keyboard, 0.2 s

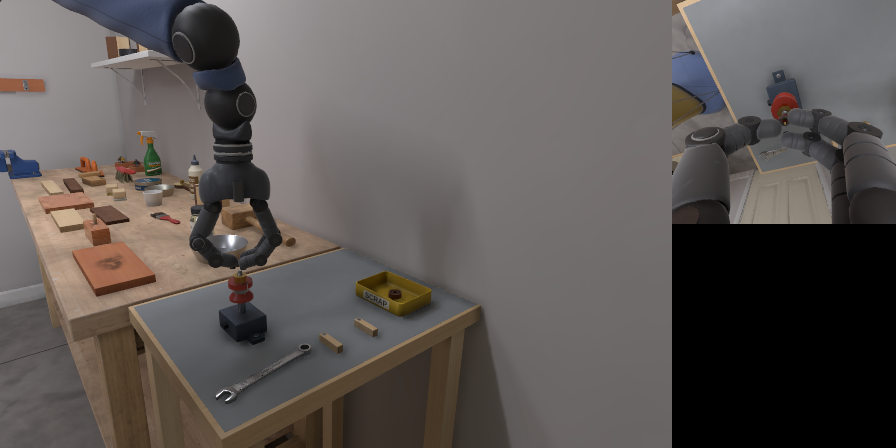R -161 278 666, -1 100 -1, 94 1 33, 2, tips 0 -14 159, 15 14 161, -15 7 158. Base. Camera 405, 0 29 96, 100 -1 0

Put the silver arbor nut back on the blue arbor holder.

> f3 x2
